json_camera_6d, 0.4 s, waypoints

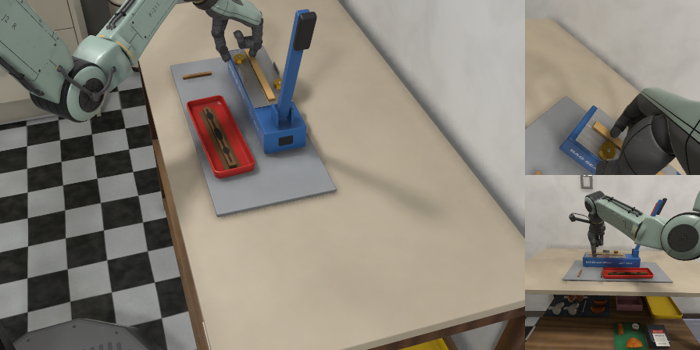R -53 -278 1350, -1 72 69, 95 -22 24, 25, tips 19 27 149, 19 88 150, 8 52 89, -13 48 80. Camera 838, -1 -72 -69
{"arm": {"position": [-0.053, -0.278, 1.350], "rotation": [-0.326, -0.657, 0.680, 0.945, -0.221, 0.240], "gripper": 0.025, "thumb": [0.019, 0.027, 0.149], "index": [0.019, 0.088, 0.150], "middle": [0.008, 0.052, 0.089], "ring": [-0.013, 0.048, 0.080]}}

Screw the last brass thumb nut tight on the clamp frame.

{"arm": {"position": [-0.052, -0.275, 1.352], "rotation": [-0.745, -0.469, 0.474, 0.666, -0.547, 0.507], "gripper": 0.023, "thumb": [0.019, 0.027, 0.149], "index": [0.019, 0.086, 0.150], "middle": [0.008, 0.052, 0.089], "ring": [-0.013, 0.048, 0.080]}}
